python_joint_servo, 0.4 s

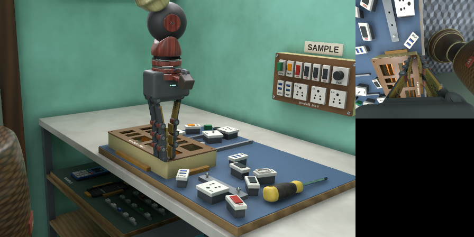R joints -4 4 38 105 1 32 -106, 493 31 84, 1 0 -100, -94 -33 -1, 15. Torso joints 218. Camera 304 -818 380, 24 94 -25, 97 -24 2
arm.servo_j([-0.062, 0.076, 0.664, 1.830, 0.010, 0.559, -1.858])
arm.gripper.move(0.015)
torso.move(0.218)

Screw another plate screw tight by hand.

arm.servo_j([-0.052, 0.068, 0.669, 1.840, 0.006, 0.555, -2.826])
arm.gripper.move(0.007)
